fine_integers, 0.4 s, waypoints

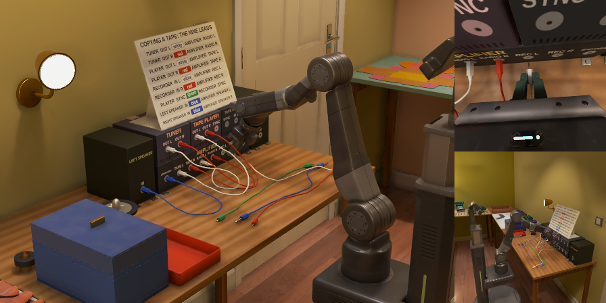R 642 -114 855, 51 0 -86, 1 -100 0, 11. Base. Camera -775 1728 1738, 58 -74 -35, -79 -62 -1
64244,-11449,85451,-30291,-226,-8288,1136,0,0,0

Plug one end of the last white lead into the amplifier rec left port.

65277,-11341,85361,-30249,-203,-8173,36,-6,1,0
